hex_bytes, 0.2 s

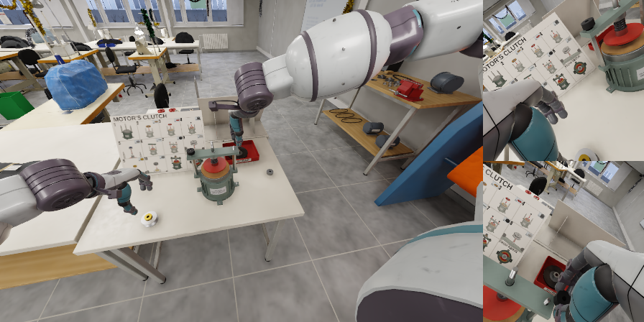R -15 358 510, -1 100 0, -17 0 99, 19, tips 21 37 153, 33 76 154, 9 76 154. L -358 486 334, 1 100 1, 0 1 -100, 76, tips 21 -10 153, 34 -106 154, 9 -106 154. Camera 630, 0 68 73, 100 0 0

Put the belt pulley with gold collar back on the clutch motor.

801800800800800800F8780080080080080080080080080079F84AA018037EB6A25B5800800800800800800800800800
